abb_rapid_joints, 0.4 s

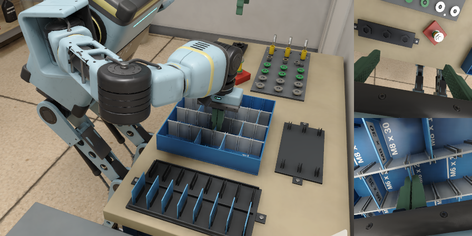R joints 127 42 -101 115 -89 82 -17, 457 -172 48, 0 -1 -100, -100 1 0, 1. L joints 149 56 -92 116 -65 103 -118, 419 260 245, -1 0 -100, 0 -100 0, 110. Torso joints 363. Base. Camera 605 -908 631, -27 75 -60, 94 34 0
T_ROB_R: MoveAbsJ [126.9,41.9,-101.3,115.4,-88.5,82.0,-16.8], vmax, fine, tool0;
T_ROB_R: g_MoveTo 0.7;
T_ROB_L: MoveAbsJ [148.9,55.8,-91.9,115.6,-65.4,102.7,-117.6], vmax, fine, tool0;
T_ROB_L: g_MoveTo 110.0;
Set_torso [363.4];
Set_base [0.0,0.0,0.0];

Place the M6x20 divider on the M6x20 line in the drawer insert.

T_ROB_R: MoveAbsJ [126.9,42.0,-101.3,115.4,-88.5,82.0,-16.7], vmax, fine, tool0;
T_ROB_R: g_MoveTo 17.0;
Set_base [0.1,0.0,0.0];
